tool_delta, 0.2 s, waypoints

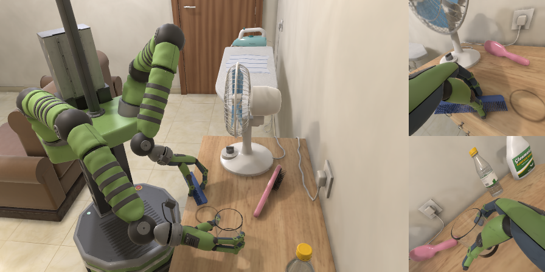R 29 732 598, 68 40 61, 67 0 -75, 84, tips 15 -9 144, 23 89 144, 6 90 144. L -73 758 794, 29 91 -30, -81 7 -57, 34, tips 14 -16 146, 23 -63 144, 7 -67 144. Camera 1676, -3 56 83, 100 6 0

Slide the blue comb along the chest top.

R500500500500500500485t501509502i499488499m500496500 L498495505508498482485t501498500i500500500m499503500
